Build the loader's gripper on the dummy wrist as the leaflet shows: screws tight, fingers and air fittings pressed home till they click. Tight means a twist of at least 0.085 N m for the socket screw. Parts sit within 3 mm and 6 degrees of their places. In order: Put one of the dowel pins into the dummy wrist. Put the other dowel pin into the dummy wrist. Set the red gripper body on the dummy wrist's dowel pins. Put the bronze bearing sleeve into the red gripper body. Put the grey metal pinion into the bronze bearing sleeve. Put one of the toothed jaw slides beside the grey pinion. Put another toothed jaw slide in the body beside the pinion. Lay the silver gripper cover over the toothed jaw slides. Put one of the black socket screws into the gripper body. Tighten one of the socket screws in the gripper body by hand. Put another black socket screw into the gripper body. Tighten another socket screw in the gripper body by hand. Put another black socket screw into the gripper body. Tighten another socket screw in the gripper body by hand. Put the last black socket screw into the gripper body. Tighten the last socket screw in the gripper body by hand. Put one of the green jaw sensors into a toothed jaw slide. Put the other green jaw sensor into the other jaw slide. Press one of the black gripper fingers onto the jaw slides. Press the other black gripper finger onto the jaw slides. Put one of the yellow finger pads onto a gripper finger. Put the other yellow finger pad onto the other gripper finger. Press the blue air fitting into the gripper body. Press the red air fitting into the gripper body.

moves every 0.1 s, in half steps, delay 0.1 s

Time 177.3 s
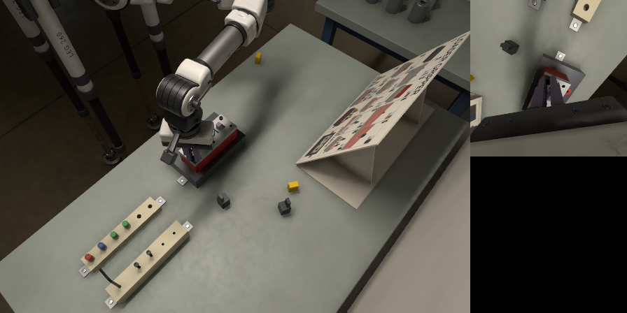C560 R473683357500600500401500514008e511629439

hold
R498500501500498500510
R498500501500498500506
hold
hold
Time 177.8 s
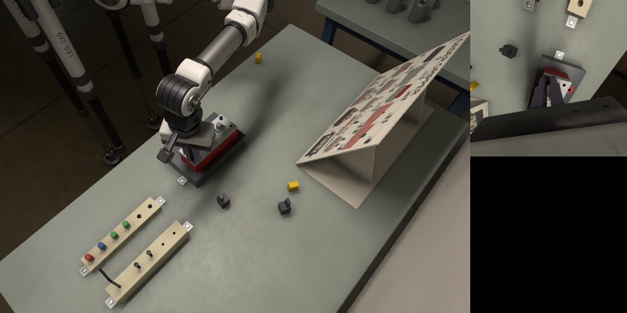C560 R473683357500600499402500520008e511629439

hold
hold
hold
R500500500502480499500
